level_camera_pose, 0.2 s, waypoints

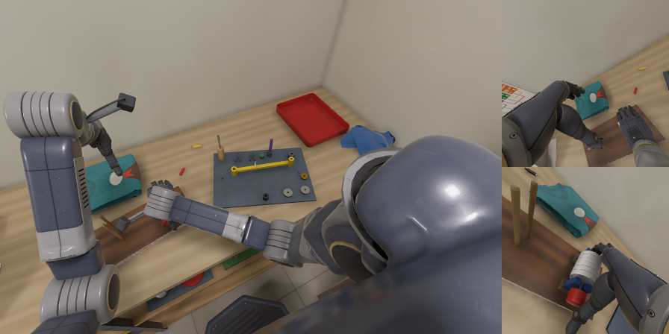R -282 676 327, 0 100 0, -58 1 82, 96, tips 15 -34 108, 21 128 109, 4 128 110, -13 129 106, -31 124 85. L -337 416 346, 0 100 0, 57 0 -82, 96, tips 15 12 123, 21 -106 124, 4 -106 125, -13 -107 122, -28 -104 102. Base. Camera 739, 0 80 60, 100 0 0
R429669332500600500442501582096t500500500i500500500m500500500r500500500l500500500 L416604336500600500557500418096t500500500i500500500m500500500r500500500l500500500 B500500500

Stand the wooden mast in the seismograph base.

R429665332l501500500
